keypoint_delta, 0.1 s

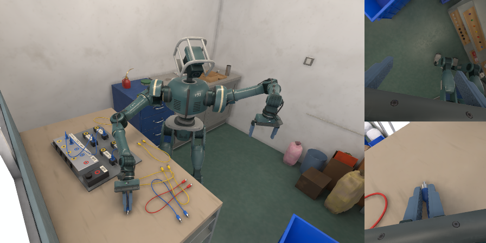R -178 801 532, 17 58 -80, -98 2 -20, 12. L 480 575 853, 0 100 0, -100 0 4, 110. Base. Camera 817, 4 52 85, 100 -8 0

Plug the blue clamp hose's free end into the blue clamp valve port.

R486462513490499497513505506 L500499500 B500500500
